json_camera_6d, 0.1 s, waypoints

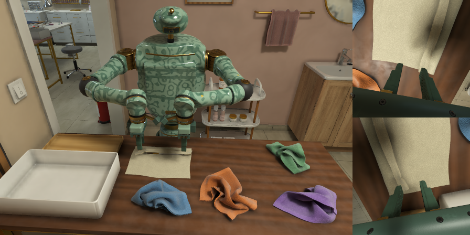R -153 114 986, 1 85 52, -7 52 -85, 34. L 33 119 974, 0 86 51, 7 -51 86, 34. Base. Camera 686, 0 -86 -51
{"right": {"position": [-0.153, 0.114, 0.986], "rotation": [0.997, 0.031, -0.067, -0.073, 0.518, -0.852], "gripper": 0.034}, "left": {"position": [0.033, 0.119, 0.974], "rotation": [-0.998, -0.032, 0.060, 0.068, -0.512, 0.856], "gripper": 0.034}, "base": [0.000, 0.000, 0.000]}

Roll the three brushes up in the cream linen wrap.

{"right": {"position": [-0.153, 0.150, 0.964], "rotation": [0.997, 0.038, -0.061, -0.072, 0.529, -0.845], "gripper": 0.034}, "left": {"position": [0.024, 0.147, 0.956], "rotation": [-0.998, -0.040, 0.057, 0.070, -0.524, 0.849], "gripper": 0.034}, "base": [0.001, 0.001, 0.000]}
